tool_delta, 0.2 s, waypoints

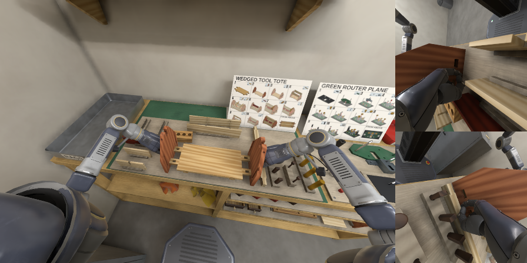R 331 582 316, 1 94 35, -96 11 -24, 0, tips 33 78 94, 28 110 121, 5 40 64, -10 37 59, -22 38 54. L -192 577 401, 26 82 50, -78 -13 61, 0, tips 33 -78 94, 29 -110 121, 5 -40 64, -9 -37 59, -22 -37 55. Base. Head 9 49. Camera 624, 0 75 66, 100 0 0

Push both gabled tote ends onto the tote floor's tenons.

R492518501500500500500t499500500i500500501m500500501r500500500l500500500 L491483503501499500500t500500500i500500500m500500500r500500500l500500500 B500500500
